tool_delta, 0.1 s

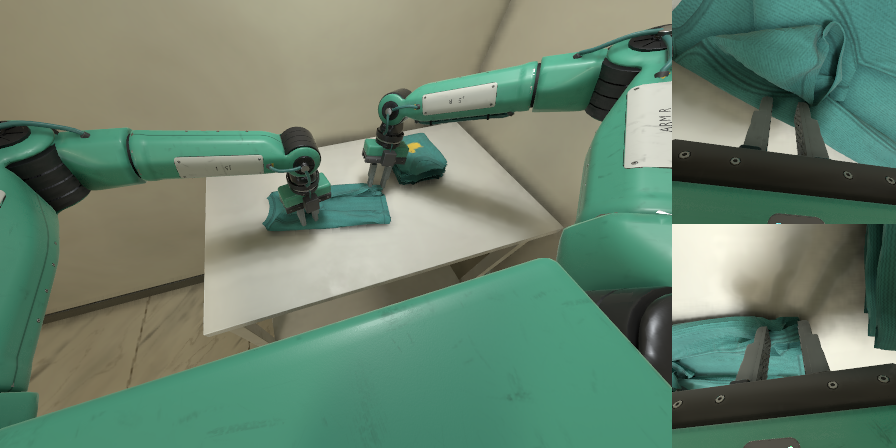R 120 503 495, -11 97 -21, 99 13 9, 29. L -71 500 362, 0 100 -2, 89 1 45, 23. Camera 530, 0 82 57, 100 0 0

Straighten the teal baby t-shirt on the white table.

R500500502 L500500500
